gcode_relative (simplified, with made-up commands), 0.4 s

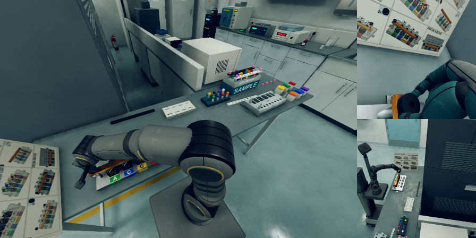R 332 347 103, 0 0 -100, 67 74 0, 12, tips 11 22 104, 13 56 105, 5 36 57. Base. Camera 11 123 584, 62 -32 -72, -45 -89 0

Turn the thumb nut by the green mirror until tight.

G91 G1 X-0.1 Y0.5 Z-0.1 A0.4 B0.8 C-37.4 S0.0
M100 (middle) 0.0 0.0 -1.4
